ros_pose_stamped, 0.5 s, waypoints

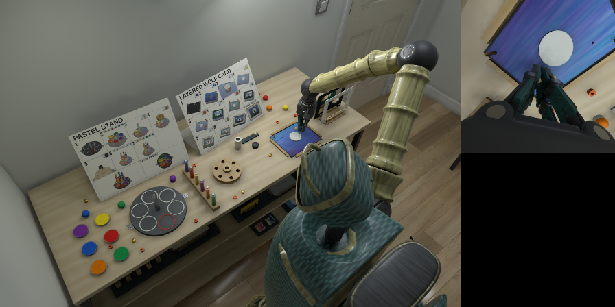R 612 -545 35, 0 0 -100, 89 46 0, 5. Base. Camera -134 490 1257, 51 -41 -76, -62 -79 0
pose: {position: {x: 0.6121, y: -0.5454, z: 0.0352}, orientation: {x: -0.520, y: -0.854, z: 0.001, w: 0.001}}
gripper: {position: 0.0053}
base: {forward: 0.0000, left: 0.0000, turn_left: 0.000}

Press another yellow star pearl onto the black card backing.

pose: {position: {x: 0.6120, y: -0.5455, z: 0.0220}, orientation: {x: -0.519, y: -0.855, z: 0.000, w: 0.002}}
gripper: {position: 0.0000}
